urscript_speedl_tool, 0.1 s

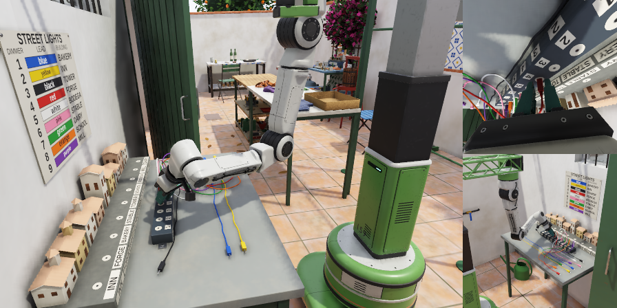R -247 496 837, -47 81 33, -58 0 -82, 21. Base. Camera 562, -1 38 92, 100 3 0

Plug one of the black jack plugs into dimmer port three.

speedl(in_tool([-0.053, 0.007, -0.198, -0.14, 0.11, 0.21]), a=5)
rq_move(199)
set_base([0.000, 0.000, 0.00])
